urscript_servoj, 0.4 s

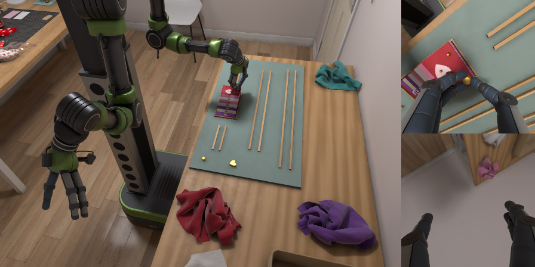R joints 78 5 135 -35 -111 -65, 119 -688 355, 16 -74 -65, 90 -16 41, 126, tips 0 -75 146, 12 74 147, -12 74 147. L joints -13 -12 110 -36 -80 -115, 420 204 71, -1 0 -100, 63 77 -1, 5, tips 0 12 145, 12 -11 147, -12 -9 146. Torso joints 779. Base. Camera 547 -933 985, -19 64 -74, 97 24 -4
servoj([1.3646, 0.0905, 2.3593, -0.6149, -1.9372, -1.1312]) # right
rq_move(0) # right
set_thumb([0.000, -0.075, 0.146]) # right
set_index([0.012, 0.074, 0.147]) # right
set_middle([-0.012, 0.074, 0.147]) # right
servoj([-0.2313, -0.2075, 1.9141, -0.6197, -1.3981, -2.0146]) # left
rq_move(244) # left
set_thumb([0.000, 0.012, 0.145]) # left
set_index([0.012, -0.011, 0.147]) # left
set_middle([-0.012, -0.009, 0.146]) # left
set_torso([0.779])
set_base([0.000, 0.000, 0.0000])

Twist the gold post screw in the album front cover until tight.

servoj([1.3650, 0.0904, 2.3603, -0.6146, -1.9376, -1.1318]) # right
servoj([-0.0992, -0.2940, 1.9862, -0.1725, -1.0096, -2.8832]) # left
rq_move(255) # left
set_thumb([0.000, 0.003, 0.142]) # left
set_index([0.012, -0.002, 0.143]) # left
set_middle([-0.012, -0.007, 0.145]) # left
set_base([0.000, 0.000, -0.0003])
